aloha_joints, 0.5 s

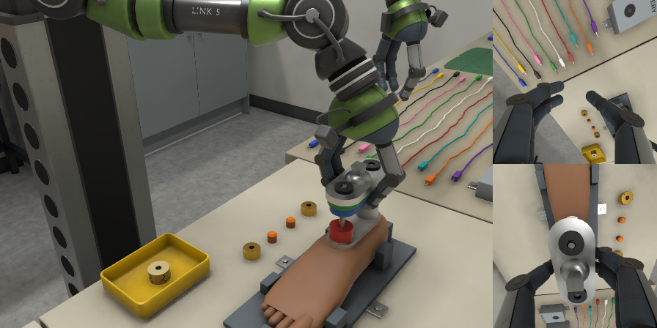R joints -24 21 67 -17 -52 -147, 613 2 130, -2 6 -100, -100 1 2, 30, tips 0 -25 145, 12 22 145, -12 22 146. L joints 13 4 100 28 -75 134, 537 273 191, 0 0 -100, 84 -54 0, 33, tips 0 25 145, 12 -24 147, -12 -25 147. Torso joints 843. Base. Camera 865 -500 464, -60 65 -47, 75 66 -4
[0.224, 0.065, 1.739, 0.497, -1.303, 2.341, 0.26, 0.000, 0.025, 0.145, 0.012, -0.024, 0.147, -0.012, -0.025, 0.147, -0.427, 0.362, 1.167, -0.296, -0.903, -2.572, 0.24, 0.000, -0.025, 0.145, 0.012, 0.022, 0.145, -0.012, 0.022, 0.146, 0.843, 0.000, 0.000, 0.000]

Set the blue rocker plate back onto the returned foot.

[0.224, 0.065, 1.739, 0.497, -1.303, 2.341, 0.26, 0.000, 0.026, 0.145, 0.012, -0.025, 0.147, -0.012, -0.025, 0.147, -0.431, 0.379, 1.074, -0.332, -0.833, -2.536, 0.12, 0.000, 0.000, 0.135, 0.012, 0.004, 0.138, -0.012, 0.003, 0.139, 0.843, 0.000, 0.000, 0.000]
